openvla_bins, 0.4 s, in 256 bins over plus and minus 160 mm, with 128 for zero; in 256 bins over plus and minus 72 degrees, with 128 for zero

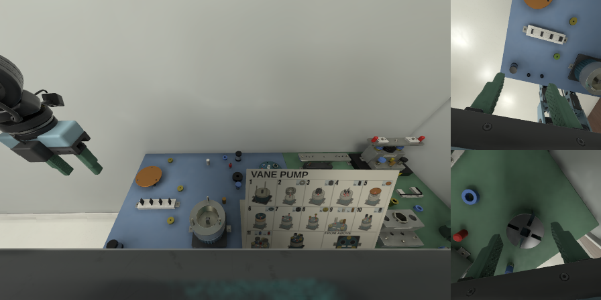R 796 263 530, 4 64 77, 89 33 -32, 70. L -338 44 377, 1 69 72, 100 -3 1, 60. Base. Head 0 46. Camera 622, 0 -70 -72

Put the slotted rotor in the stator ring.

128 134 135 128 128 128 162 128 128 128 128 128 128 139 128 128 128 128 128
